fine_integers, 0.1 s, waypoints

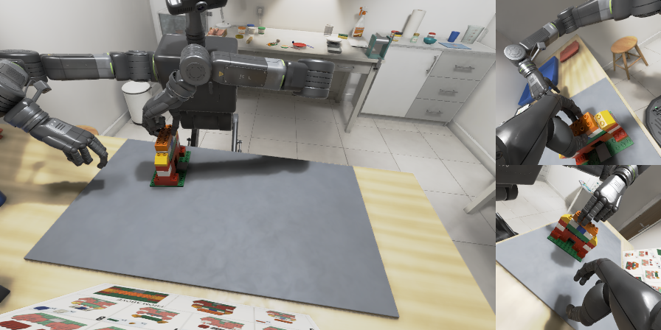R 502 -236 88, 0 0 -100, -2 100 0, 45, tips 15 17 124, 24 76 126, 7 77 125, -10 40 66, -21 39 60. L 416 -45 139, 0 0 -100, -4 100 0, 25, tips 15 -27 124, 23 -68 125, 6 -67 124, -10 -40 62, -21 -39 56. Base. Camera 965 172 525, -74 3 -68, -1 100 5
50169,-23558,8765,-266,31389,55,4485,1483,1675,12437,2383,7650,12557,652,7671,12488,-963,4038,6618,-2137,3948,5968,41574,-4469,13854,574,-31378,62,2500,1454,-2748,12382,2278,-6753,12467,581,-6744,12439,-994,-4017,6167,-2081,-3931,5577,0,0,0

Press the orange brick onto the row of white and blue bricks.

50283,-23551,8674,-242,31397,24,4504,1484,1664,12433,2307,7630,12555,743,7783,12484,-974,4010,6502,-2079,3952,5900,41590,-4448,11717,692,-31363,20,1083,2052,-6853,10378,2071,-4693,11775,515,-4684,11560,-986,-4102,5772,-2065,-3934,5283,4,-3,1
